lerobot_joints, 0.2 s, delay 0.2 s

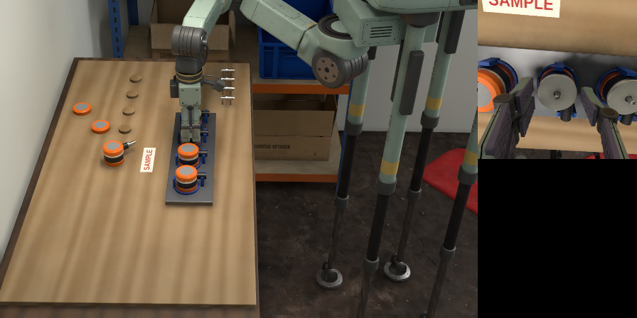R joints 54 105 -79 120 -71 92 -105, 624 63 874, 0 0 -100, -12 -99 0, 58. Torso joints 575. Base. Camera 808 1553 1932, -16 -78 -61, -98 19 2
{"j1.pos": 53.7, "j2.pos": 105.3, "j3.pos": -78.5, "j4.pos": 119.6, "j5.pos": -71.0, "j6.pos": 92.1, "j7.pos": -105.4, "grip.pos": 48, "t1.pos": 575.1, "forward.pos": 0.0, "left.pos": 0.0, "turn_left.pos": 0.0}

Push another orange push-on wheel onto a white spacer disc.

{"j1.pos": 54.2, "j2.pos": 107.1, "j3.pos": -76.5, "j4.pos": 114.6, "j5.pos": -68.6, "j6.pos": 94.6, "j7.pos": -109.9, "grip.pos": 48, "t1.pos": 575.4, "forward.pos": 0.0, "left.pos": 0.1, "turn_left.pos": 0.0}
